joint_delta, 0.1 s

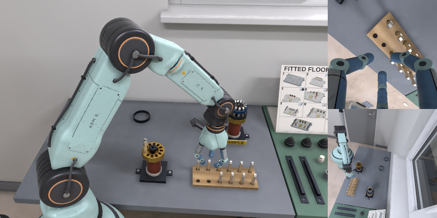R joints 62 26 109 6 43 6, 219 -410 992, 0 1 -100, 30 -96 -1, 36, tips 0 -26 147, 23 13 147, -23 13 147. Torso joints 314. Base. Camera -472 -295 1755, 78 5 -62, 6 -100 -1

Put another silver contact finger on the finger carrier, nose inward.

R516557462501475619501t500500500i500500500m499500500 B500500500
